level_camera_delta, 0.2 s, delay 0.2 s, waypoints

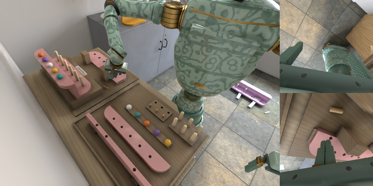R -120 562 652, -17 93 34, -98 -19 1, 0. L 453 527 120, 0 100 0, -91 0 42, 110. Base. Camera 638, 3 74 68, 100 -5 0

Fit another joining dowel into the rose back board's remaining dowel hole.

R495495485516469502540 L500499501 B500500500
